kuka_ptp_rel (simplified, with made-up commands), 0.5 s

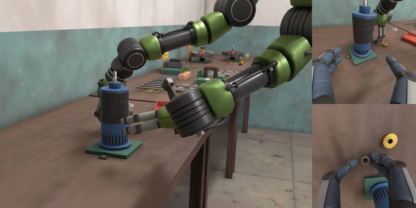R joints -32 24 50 -26 -45 -135, 565 44 23, -7 0 -100, -100 -1 7, 30, tips 0 -24 146, 12 23 146, -12 23 146. L joints 44 -14 83 65 -109 -16, 405 227 105, 80 -50 -34, -53 -85 0, 105, tips 0 62 146, 12 -60 147, -12 -60 147. Torso joints 771. Base. Camera 136 1079 357, 27 -94 -23, -96 -28 2

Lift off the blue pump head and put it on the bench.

R: PTP_REL {A1 -1.17, A2 -3.36, A3 22.13, A4 2.69, A5 -18.85, A6 -4.19}
R: GRIP(40.0)
R: SET_thumb({thumb_x 0.0, thumb_y -4.6, thumb_z -0.2})
R: SET_index({index_x 0.0, index_y 3.6, index_z 0.1})
R: SET_middle({middle_x 0.0, middle_y 4.0, middle_z 0.1})
L: PTP_REL {A1 -0.01, A2 0.03, A3 -0.05, A4 0.00, A5 0.01, A6 0.00}
L: GRIP(104.8)
